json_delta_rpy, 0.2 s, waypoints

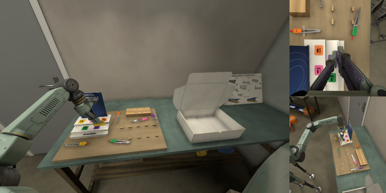R 758 -24 136, -13 -29 -95, -91 42 0, 2. Base. Camera 233 -47 563, 74 -45 -51, -52 -85 0

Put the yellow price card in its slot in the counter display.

{"arm": {"position": {"x": 8.1, "y": 47.8, "z": -17.0}, "rotation": {"roll": -0.9, "pitch": 0.5, "yaw": 0.0}, "grip": 0.00}, "base": {"forward": 0.1, "left": 0.1, "turn_left": 0.0}}
